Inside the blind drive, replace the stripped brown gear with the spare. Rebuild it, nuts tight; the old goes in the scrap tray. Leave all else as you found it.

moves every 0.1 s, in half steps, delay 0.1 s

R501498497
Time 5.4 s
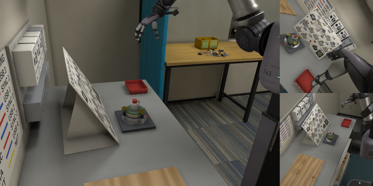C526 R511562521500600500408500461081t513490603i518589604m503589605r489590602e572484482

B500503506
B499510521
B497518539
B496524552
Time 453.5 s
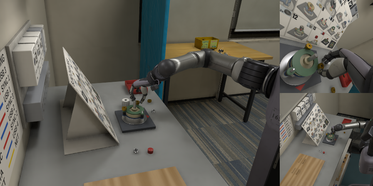C526 R502617472489599505409488540026t512520604i521557606m506558605r491535549e583581513

R501498502498382501500r500500504
R499498503498382501500
R497498504496384502500
R496498502496384502500r500500501
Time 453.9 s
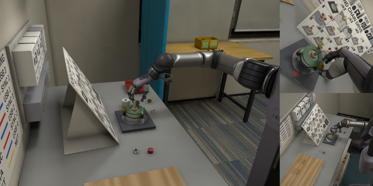C526 R502617473490599497405489471027t512520604i520559606m505559605r492534554e594583516

R497498499498382501500
R497496499499380503500
R497496499499378503500
R496500497498380501500
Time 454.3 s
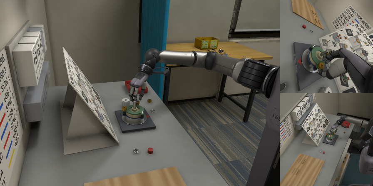C526 R502617473494599490446489417027t512520604i520559606m505559605r492534555e586584514

R498506496498380501500
R498510496498390501500
R498510496498406501500
R498508496500438500500
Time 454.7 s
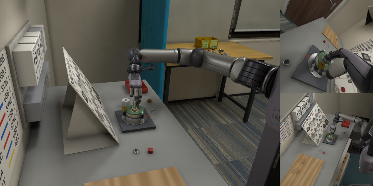C526 R501618473502599487513487402026t512520604i520559606m505559605r492534555e568578505

R501504497501468502500
R502500499
hold
hold
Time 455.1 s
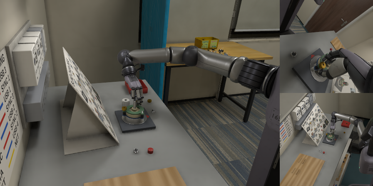C526 R501619473505599488540487409027t512520604i520559606m505559605r492534555e560575499

R502500499502502499500t500503500i500495500m500497500
Rt500504500i500494500m500495500
R502500499502504499500t500504500i500494500m500495500
Rt500504500i500493500m500495500
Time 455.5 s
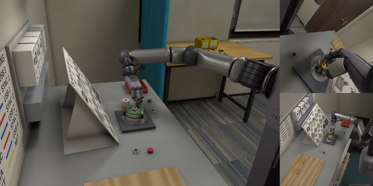C526 R501620473505599488539487409020t512522604i520554606m505556605r492534555e560575499

R501498497500504500500t500504500i500494500m500495500
R502498499500506500500i500499499m500495500
R502498499500524500500t500499500m500497500
R503500501500546500500t501508498i499493498m500497498r500500499
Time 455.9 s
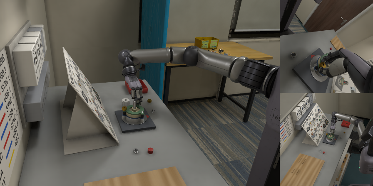C526 R501619473505599488536488408014t512524605i521551606m505552606r492534555e561575500

R503500501500576500500t502515495i498488497m500494496r500500498
R504500500500600500500t503521493i497487496m499491495r500500497
R504498500500616500500i497488495m499490495
R504498498498622501500r500500498
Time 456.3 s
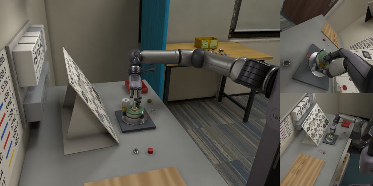C526 R502620473500599488492488401011t511527604i520549606m505552605r492534553e571580507

R502498499499624503500t504518493i498488495r500500498
R502498499499622503500r500500498
R502496499499618503500r500500498
R503498496498612501500
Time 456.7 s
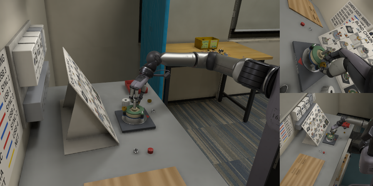C526 R502620473492599492428489432010t511528604i521549605m505551605r492534551e589585515

R502498495498610501500i496487496r500500498e519488506
R500498496501612502500
R500498496501616502500
R498498496501620502500i497486495r500501499
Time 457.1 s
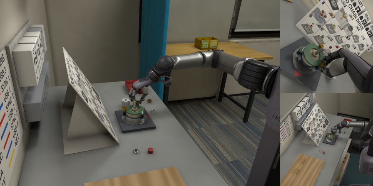C526 R502620473489599499401489491010t511528604i520550606m505551605r492534549e594582516

R498496496499624503500
R498496496501624502500
R499496498501614502500
R499496498503596501500t504518493r500501499
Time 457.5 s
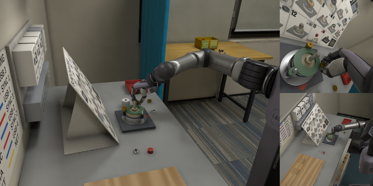C526 R502620472491599506420489559010t512527604i520549606m505550604r492535548e580580512

R501496497503568501500
R502496499503538501500
hold
hold
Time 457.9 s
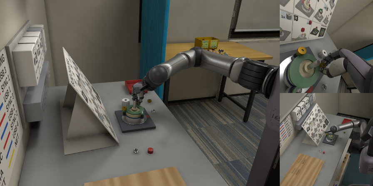C526 R501620473493599511448487584010t511527604i520549606m505550604r492536547e568577505

hold
R502498499500498500500t503514496i499491497m500495498
R502496499500492500500t501504499i500497499m500498499
R502492499500470500500t500499500i500501500m500501500
R502488499500444500500t500498500i499503500m500502500
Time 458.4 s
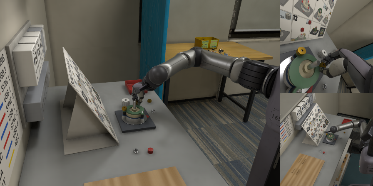C526 R501620473493599511447487584011t511526604i521549606m504550605r492536547e567577505

R503484501500416500500t500497500i499503500m500503500
R504484500500396500500t500497500i500505500m500504500
R504488503500386500500t501494500i500508499m500506500r500499504
R503494501498380501500t501497500
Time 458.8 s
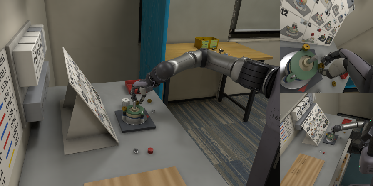C526 R502618473490599507417488555018t511522604i520553606m504554605r492536547e579580511

R501496502498380501500i500504499m501503500r500500505
R501498502498380501500i500501500r500499505
R498496501499382503500
R498498501496384502500r500499503
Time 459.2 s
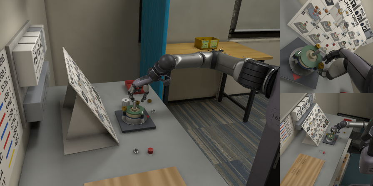C526 R502617473489599499401489487027t512519604i520559605m505558605r492535553e593584516

R496496500496384502500
R497498499498382501500
R497496499499380503500
R496496497498380501500
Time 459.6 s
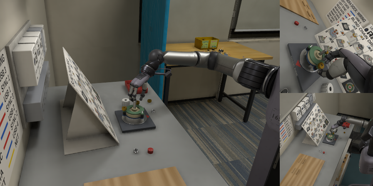C526 R502617473493599491432489427027t512519604i520559605m505558605r492534555e590584515

R496500497498380501500
R498506496498382501500
R498510496498390501500
R498510496498406501500m500501501
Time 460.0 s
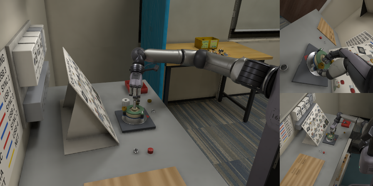C526 R501618473500599488496488401026t512519604i520559605m505558605r492534555e572580508

R498506496500436500500
hold
R502500499
hold
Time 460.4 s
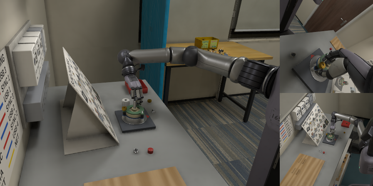C526 R501619473506599488539487409027t512519604i520559605m505559606r492534555e560575499

hold
R502500499501502502500t500503501i500496500m500496500
Rt500504501i500495500m500494500
R502500499501504502500t500505500i500495500m500494500
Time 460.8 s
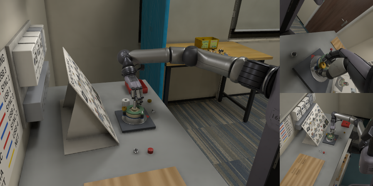C526 R501620473505599488539487409024t512521605i520557605m505557606r492534555e560575499

Rt500506500i500494500m500494500
R502500499500504500500t500506500i500494500m500494500
R502498499500506500500t500505500i500498500m500494500
R503498501500524500500t501505498i499497499m500497498
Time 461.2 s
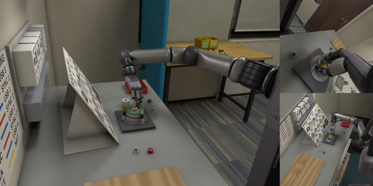C526 R501620473505599488537488408014t512525605i520552606m505551606r492534555e561575500

R503500501500546500500t502513495i499493497m499494496r500500498
R504500500500576500500t502519492i498490496m499491494
R504500500500600500500t503521492i498488496m499489495r500500497
R504498498500616500500i498489496
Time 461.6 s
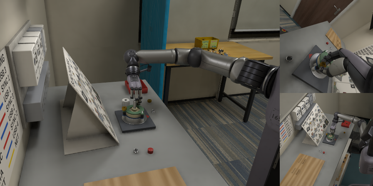C526 R501620473501599488508488401011t512528604i520551605m505550605r492534554e567578505

R504498498498622501500t503519493r500500498
R504498498498624501500r500500498
R504498498499624503500r500500498
R503496496499620503500
